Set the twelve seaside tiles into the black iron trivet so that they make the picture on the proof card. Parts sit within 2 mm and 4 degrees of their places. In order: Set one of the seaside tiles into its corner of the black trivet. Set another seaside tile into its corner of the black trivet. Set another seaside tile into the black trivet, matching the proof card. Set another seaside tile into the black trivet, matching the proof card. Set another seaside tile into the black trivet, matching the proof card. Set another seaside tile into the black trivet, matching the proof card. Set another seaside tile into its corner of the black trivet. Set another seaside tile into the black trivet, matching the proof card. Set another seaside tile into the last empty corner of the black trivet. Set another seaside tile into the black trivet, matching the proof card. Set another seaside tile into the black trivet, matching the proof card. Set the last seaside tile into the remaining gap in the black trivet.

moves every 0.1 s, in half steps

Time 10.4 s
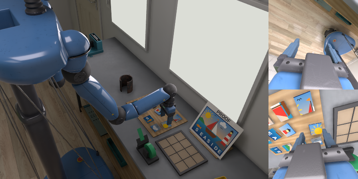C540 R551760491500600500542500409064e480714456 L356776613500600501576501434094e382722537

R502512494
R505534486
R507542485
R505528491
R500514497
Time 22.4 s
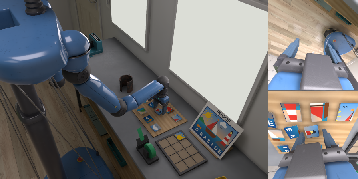C540 R544765516500600500566500424064e481711467 L356776613500600500576501434094e382722537

R498504503
hold
R500500500
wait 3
R500504500
R500510500
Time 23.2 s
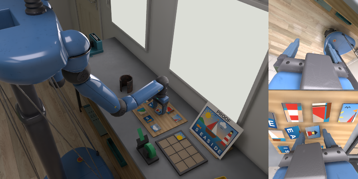C540 R544766516500600500566500425064e481711467 L356776613500600500576500434094e382722537

R500514500
R498512499
R500506500
R500502500
hold
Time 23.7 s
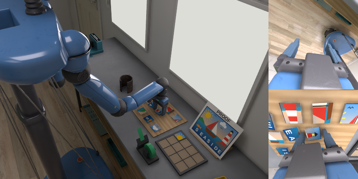C540 R544769516500600500566500425064e481711467 L356776613500600500576500434094e382722537

R500500500500500500497
hold
hold
R498498499500500500497
hold
R500500500500500500497
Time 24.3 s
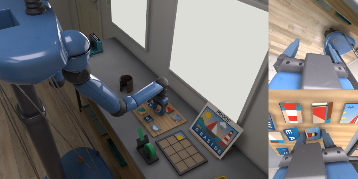C540 R544769516500600500566500425058e481711467 L356776613500600500576500434094e382722537

hold
R500500500500500500497
hold
R500500500500500500497
hold
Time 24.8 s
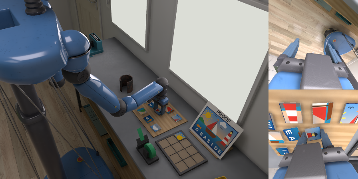C540 R544769516500600500566500425050e481711467 L356776613500600500576500434094e382722537

R500498500500500500497
hold
hold
hold
R500490500
R500478497
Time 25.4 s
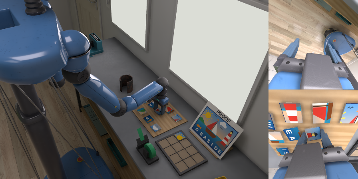C540 R544768516500600500566500425049e481711467 L356776613500600500576501434094e382722537

R503472492500496500500
R508474483500490500500
R517476468500484500500
R525482451500476500500
R534488433499468502500
